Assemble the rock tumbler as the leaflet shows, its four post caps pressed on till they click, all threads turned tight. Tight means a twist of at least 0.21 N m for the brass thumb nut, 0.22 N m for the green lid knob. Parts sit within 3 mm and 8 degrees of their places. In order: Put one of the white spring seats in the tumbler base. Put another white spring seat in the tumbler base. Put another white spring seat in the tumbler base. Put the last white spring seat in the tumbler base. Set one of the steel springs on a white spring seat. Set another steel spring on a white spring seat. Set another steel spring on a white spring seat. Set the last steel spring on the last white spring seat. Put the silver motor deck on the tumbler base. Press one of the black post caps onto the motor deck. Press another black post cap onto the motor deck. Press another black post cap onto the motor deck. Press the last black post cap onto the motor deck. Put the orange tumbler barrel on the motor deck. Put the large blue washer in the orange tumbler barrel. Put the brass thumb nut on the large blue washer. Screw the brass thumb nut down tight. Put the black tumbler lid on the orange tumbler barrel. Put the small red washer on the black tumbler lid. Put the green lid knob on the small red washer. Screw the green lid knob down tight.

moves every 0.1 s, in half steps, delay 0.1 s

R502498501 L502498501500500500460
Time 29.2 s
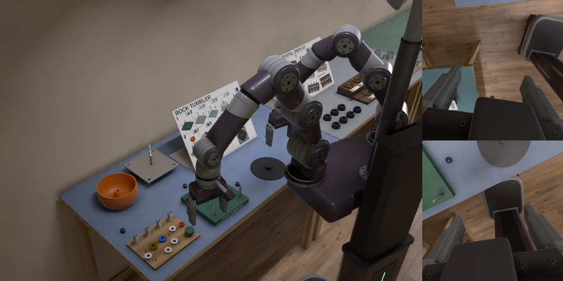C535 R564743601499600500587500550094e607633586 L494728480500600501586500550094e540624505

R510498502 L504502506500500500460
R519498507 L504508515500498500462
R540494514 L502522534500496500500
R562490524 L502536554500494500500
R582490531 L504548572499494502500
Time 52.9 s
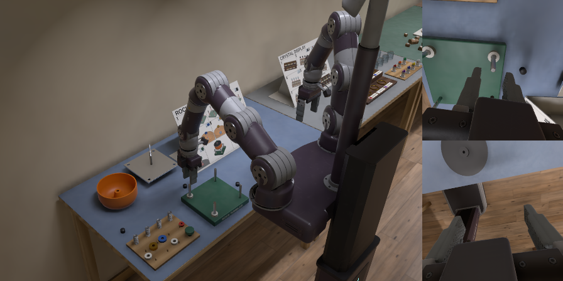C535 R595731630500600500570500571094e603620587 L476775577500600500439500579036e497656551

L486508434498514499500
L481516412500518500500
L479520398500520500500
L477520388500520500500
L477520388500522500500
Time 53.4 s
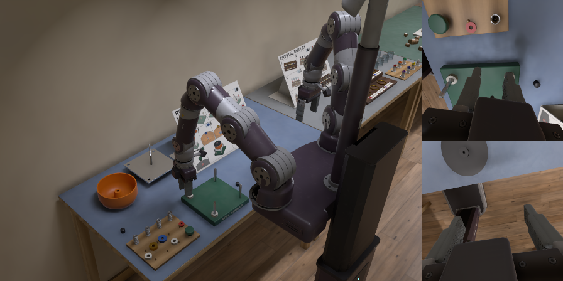C535 R595731630500600500570500571094e603620587 L472778559500600500451500587036e490654542

L475522387500522500500
L476522390500522500500
L480518400500520500500
L482516415499518502500
L489518438499514502500
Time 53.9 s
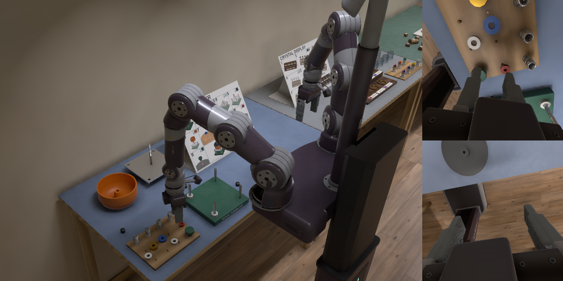C535 R595731630500600500570500571094e603620587 L466783531501600501468500595036e478657525

L495522463500512500500
L498526479500510500500
L501526489500508500500
L503516495
hold
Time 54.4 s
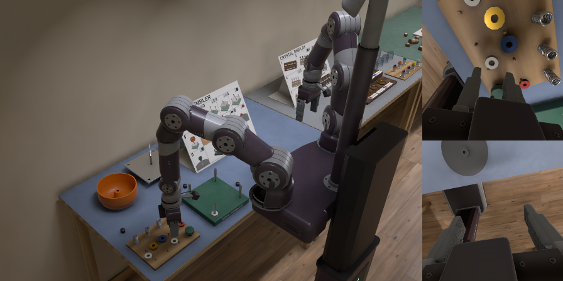C535 R595731630500600500570500571094e603620587 L464789521501600500479500598036e473662518

hold
hold
hold
hold
L501512498
L501528498
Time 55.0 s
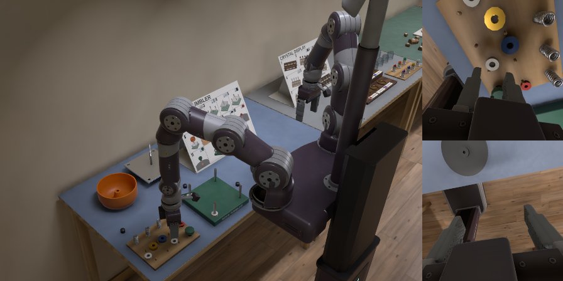C535 R595731630500600500570500571094e603620587 L464790521501600500479500598036e472663518

Re500498500 L501544498e498546499
Re499498502 L501552498e503554497
L501542498
L501526498
hold
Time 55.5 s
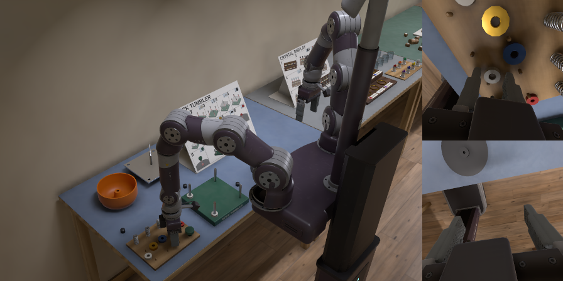C535 R595731630500600500570500571094e603620587 L464801521501600500479500598036e472674518

L503502499
L500498500
L500498500500500500483
hold
L503500499
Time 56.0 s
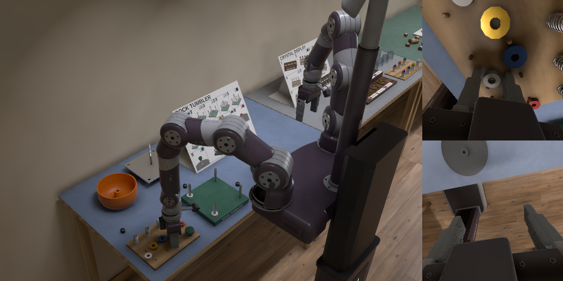C535 R595731630500600500570500571094e603620587 L463802521501600500479500598031e472675518

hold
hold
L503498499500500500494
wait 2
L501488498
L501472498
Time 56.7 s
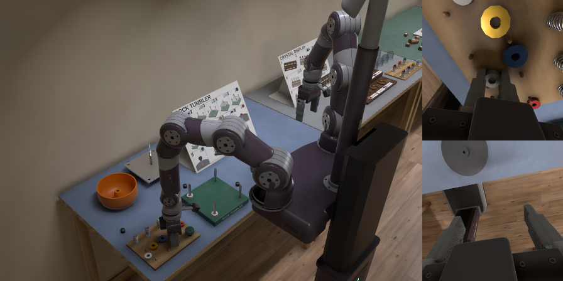C535 R595731630500600500570500571094e603620587 L463802521501600500479500598023e472675518

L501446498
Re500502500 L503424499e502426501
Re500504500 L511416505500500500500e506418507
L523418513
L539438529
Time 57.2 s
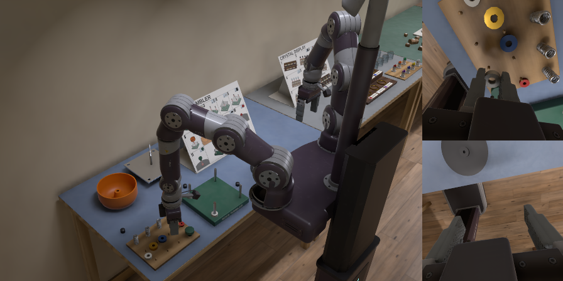C535 R595731630500600500570500571094e603620587 L465783522500600500479500598024e475656519

L558460546
L564476556498500499500
L567484560
L570488563
Re500502500 L574488569e559488567
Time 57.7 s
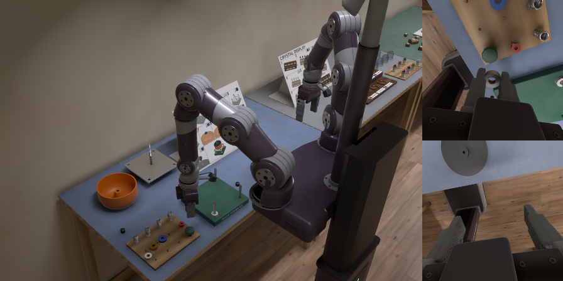C535 R595731630500600500570500571094e603620587 L480777534500600499479501598023e484650530

L578488574e567490566
Re501504498 L580486574e572488564
L578486574e577490557
L578486574e580492550
Re499496506 L580486574e549494523
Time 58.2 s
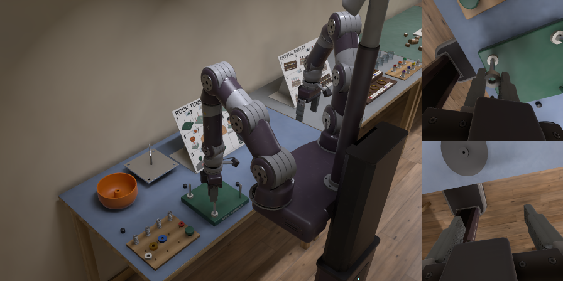C535 R595731630500600500570500571094e603621586 L501775553500600499479501598023e502648547

Re499496506 L579484576e584490537
L580484579e585494530
L580486574e583498525
L570492563e568502520
L553502547e545512521
